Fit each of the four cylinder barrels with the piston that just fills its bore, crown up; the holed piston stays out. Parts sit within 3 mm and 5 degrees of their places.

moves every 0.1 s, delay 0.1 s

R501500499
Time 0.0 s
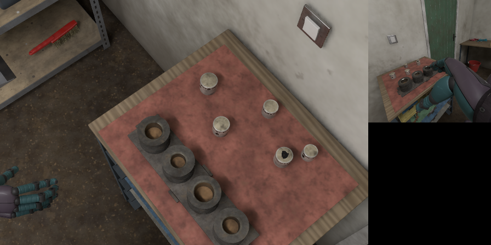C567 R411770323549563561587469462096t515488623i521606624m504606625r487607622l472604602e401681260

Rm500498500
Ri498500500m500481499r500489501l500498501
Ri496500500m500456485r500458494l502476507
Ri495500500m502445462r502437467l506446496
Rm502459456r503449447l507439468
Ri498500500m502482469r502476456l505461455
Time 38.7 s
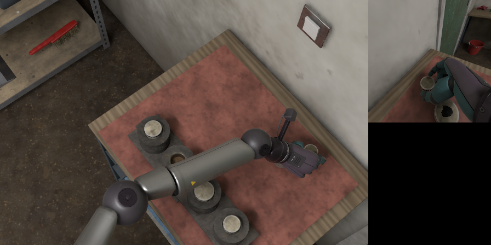C567 R583827359536581547579500439026t515518624i515576625m506543574r490540566l478539560e464771308

Rt500503500i500495500
Rt500503500i500495500
Rt499500500i500499500
Rt500506499i501493499r500500499l501500499
Rt500513498i501487497m500500497r500500497l501500497
Rt501519496i502481495
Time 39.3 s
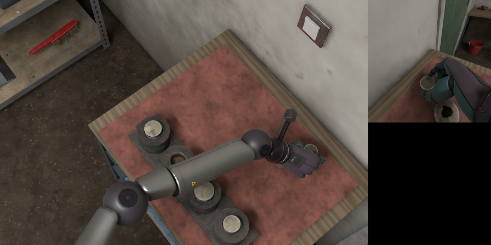C567 R583827359536581547579500439022t515520624i515571626m507543574r490540566l479539559e464771308

R499495498m500500497r500500497l501501497
R499487498t501519496i502481495m500500497r500500497l501501497
R497473498m500500497r500500497
R492456498m500500497r500500497l500500498e485475509
R480447497m500500497r500500497l500500498
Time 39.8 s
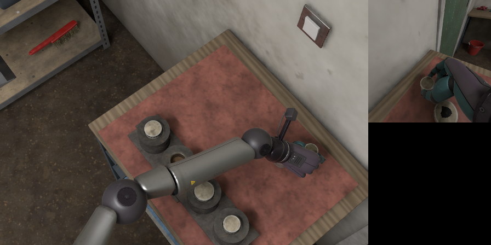C567 R582822359536581547579500439020t515521624i514570625m507543569r490540561l479540555e461766310

R465448495
R450459493m500500497r500501497l500501498
R439472492e433471519
R433484491e428477514
R430491490499500501500m500501498r500501499l500501499e429482509
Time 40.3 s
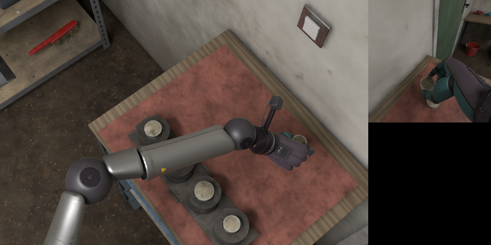C567 R565805357536580547579500439020t515521624i514570625m507543564r490541557l479541552e437752318

R430495490
R430496490
R429497490m500501500r499501499
R429496490
R429497490
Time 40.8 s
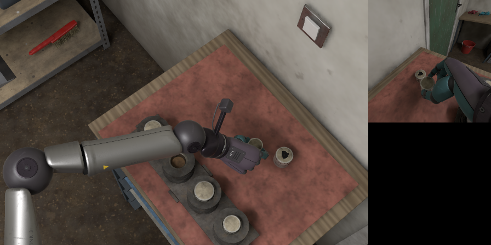C567 R535802353536581547579500439021t515521624i514570625m507545563r490542556l478541551e407745317

R430498491e433502483
R431501491
R432503491
R437506492
R446508493
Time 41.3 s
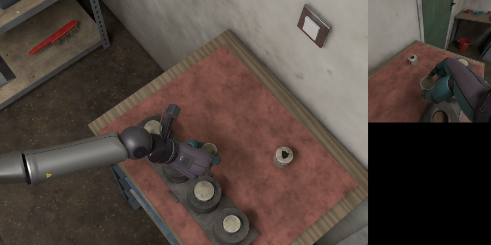C567 R506803350536581547579500439021t515521624i514570625m507545563r490542556l478541551e380746309

R459509494
R472507495
R484504497
R492502498
hold
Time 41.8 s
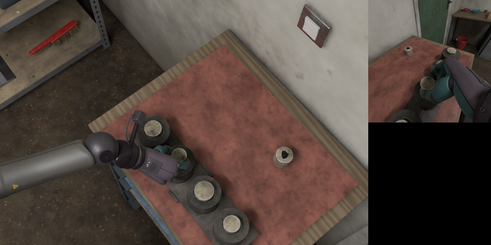C567 R491806348536581546579500439021t515521624i514570625m507545563r490542556l478541551e370749303

hold
hold
R500502500t501523494i504479494r500501500
R501504501501500499500t501525493i504476493
R501506501t501526493
R501507500t502526493i503475492
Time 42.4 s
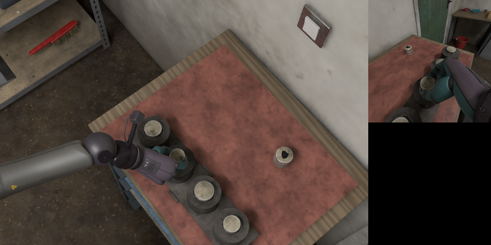C567 R491807348536581547579500439021t514522624i515570625m507545563r490543556l478541551e370750303

R500506499i504475492
R500506499499500499500t503528491i505472490
R499507499499500498500t503531490i505470489
R498510498498500497500
R498512498498500497500t503531490
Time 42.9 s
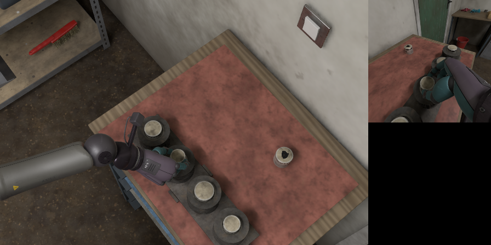C567 R491810349538580546579498439021t515522624i514570625m507545563r490543556l478541551e369754303

R498513498498500498500e495521498
R499514499e497518501
R500515499499500500500e499514502
R500515499
R500513499
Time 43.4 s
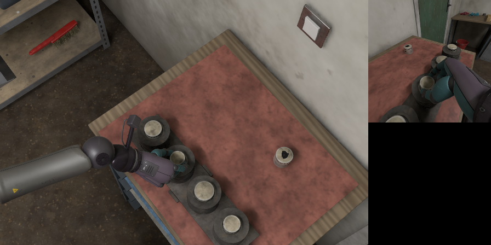C567 R491814348540580545579494439020t518522624i514570625m507545563r490543556l478541551e368759303

R500510499t497531490
hold
hold
R501504500t498516496i503484496
R502501500500500502500t501500500i500499500
R502499500501500503500t500498500i500502500
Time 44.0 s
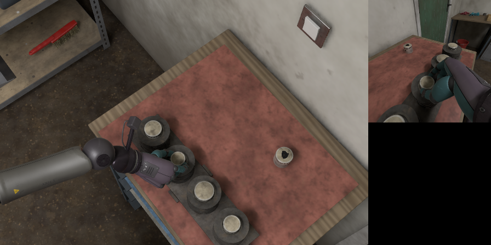C567 R491815348540580545579495439021t519522624i515570625m507545563r490543556l478541551e369759303

R502498499502500503500t500496500i500504500
Rt499490500i500510500m500499503r500499502l500499501
Rt497490500i500511500m500499506r500500504l501497503
R500498499500500501500t497494500i500507500m500498507r500499504l501498505
Rm500499507r500497504l500499503
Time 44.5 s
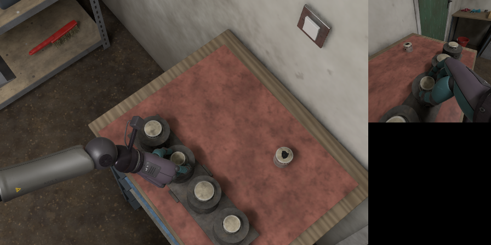C567 R491814349538580546579498439036t517512624i514582625m507544567r490542559l479539553e370756304

Ri501499500r500498504l500500502
Rt499501500m500501503r500499505l500501503
R500495498t499498500i500502500
R500488498l500500503
R500475498m499500501
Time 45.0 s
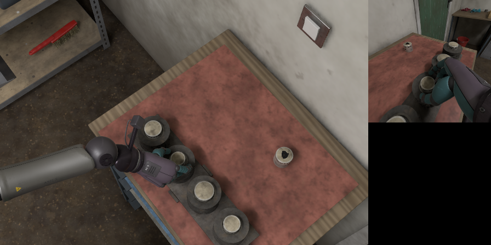C567 R491813349537581546579498439038t515511624i515583625m507544573r490540565l478540558e370755304

R499459497i500501500l501500501
R498449496l501500501
R497447494
R497455493
R498467494
